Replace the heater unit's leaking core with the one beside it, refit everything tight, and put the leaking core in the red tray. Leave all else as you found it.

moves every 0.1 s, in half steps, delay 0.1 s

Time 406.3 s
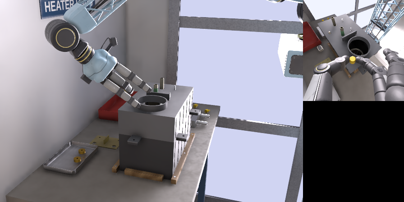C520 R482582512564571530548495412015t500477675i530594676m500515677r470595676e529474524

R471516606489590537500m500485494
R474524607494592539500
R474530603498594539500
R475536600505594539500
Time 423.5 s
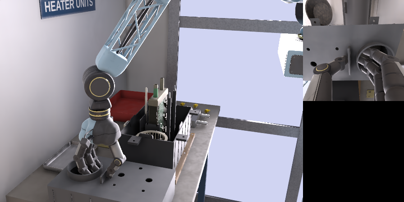C520 R468633464501600499407502537021t500476675i530532678m500520678r470534678e538474484

hold
R500502500t500517493i500491498m500490496r500490498
R500500500t500501500i500499500m500499500r500499500
Rt500499500i500501500m500501500r500501500
hold
Rt500500499i500501500m500501500r500501500
Rt500500499i500501500m500501500r500501500
Rt500495500i500505500m500505500r500505500
R500498500t500487500i500510500m500512500r500509500
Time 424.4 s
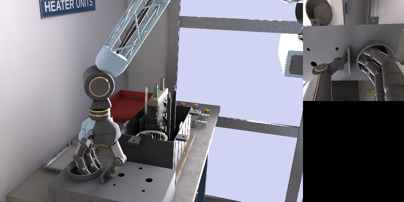C520 R468633464502600499407502537026t500473675i530534678m500523678r470536678e538474484

R500490500t500482500i500515500m500516500r500514500
R501478502t500484500i500511500m500514500r500510500
R501460502t500492500i500505500r500504500
R501450502t500498500i500499500r500499500
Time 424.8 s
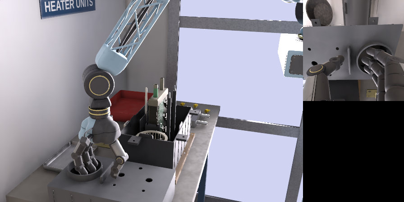C520 R468631464502600499407502537056t500458676i530547678m500537678r470548678e538473485

R500456500i500497500m500502500r500498500
R500468500i500497500r500497500
R500484500i500497500r500497500
Ri500497500r500497500
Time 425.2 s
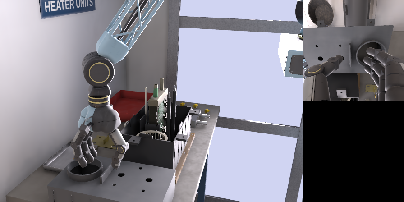C520 R468622464502600499407502537062t500456676i530546678m500541678r470547678e541466485

Ri500497500r500497500
Ri500497500r500497500
Rr500497500
Rt500498501i500503501m500503500r500502501
Rt500486504i500519502m500514503r500518502
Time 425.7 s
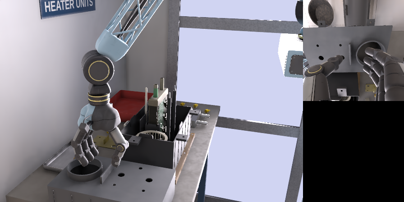C520 R468622464502600499407502537063t500456676i530542678m500541678r470543678e541466485

Rt500469504i500555496m500532503r500554496
Rt500459500i500571482m500537501r500561489
Ri500553482m500534497r500557478
Ri500528484r500527486
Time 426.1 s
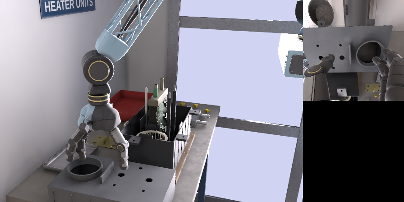C520 R468622464502600499407502537130t500423680i530604671m500576681r470599674e541466485

Rt500489497i500513490r500515490
Rt500493498r500509493
Ri500505496
R501496504t500502499i500504496m500497499
